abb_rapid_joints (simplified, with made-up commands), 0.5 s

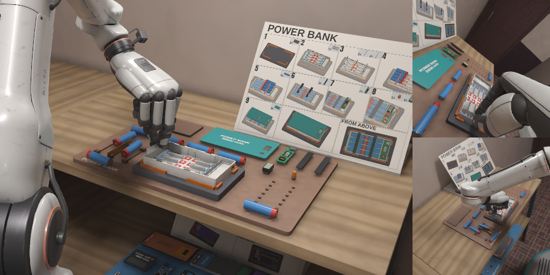R joints -19 26 92 -68 111 95, 564 35 71, -8 -8 -99, -25 -96 10, 0, tips 21 55 176, 24 73 178, 9 63 94, -14 59 84, -31 58 76. Torso joints 386. Camera -298 -366 527, 86 29 -43, 34 -94 4
MoveAbsJ [-19.3,25.6,92.4,-68.4,111.3,94.9], v10, fine, tool0;
g_MoveTo 0.0;
Set_thumb [21.3,55.1,176.3];
Set_index [23.6,73.3,178.5];
Set_middle [9.2,62.6,94.4];
Set_ring [-14.3,58.6,84.2];
Set_little [-30.9,57.6,76.3];
Set_torso [385.5];

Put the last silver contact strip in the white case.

MoveAbsJ [-20.2,23.7,95.8,-67.5,107.0,100.9], v30, fine, tool0;
Set_thumb [21.8,61.0,174.9];
Set_index [24.5,68.2,176.5];
Set_middle [9.2,62.7,94.4];
Set_ring [-14.6,58.9,84.0];
Set_little [-30.1,57.5,76.5];
